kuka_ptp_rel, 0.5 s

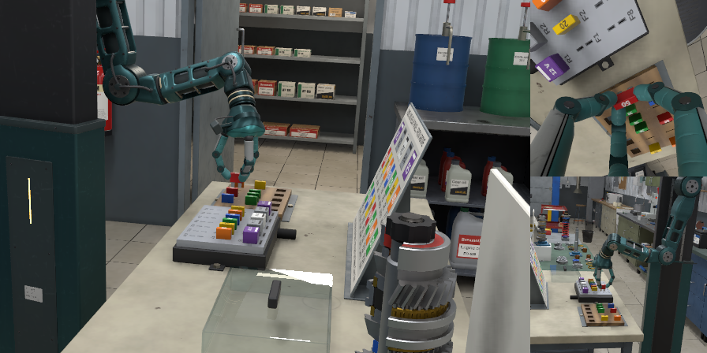R joints 79 6 103 -33 -86 -126, 90 -371 111, 1 1 -100, 74 67 1, 17, tips 0 -11 152, 25 15 151, -9 5 152. Torso joints 812. Base. Camera -1278 -896 480, 92 31 -25, 33 -94 5

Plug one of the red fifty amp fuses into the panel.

PTP_REL {A1 10.34, A2 4.27, A3 -9.50, A4 3.82, A5 9.61, A6 -5.90}
GRIP(2.5)
